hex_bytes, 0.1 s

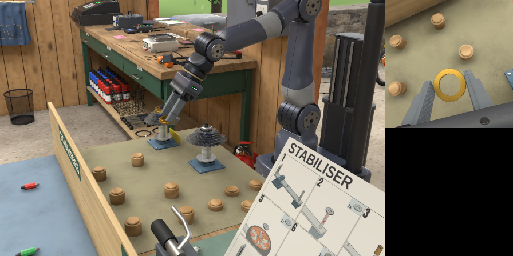R -71 415 1131, -53 83 -19, -33 0 94, 44. Base. Camera 1457, 0 37 93, 100 1 0

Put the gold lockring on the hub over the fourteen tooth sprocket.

72C7B3744800800800C5E800800800
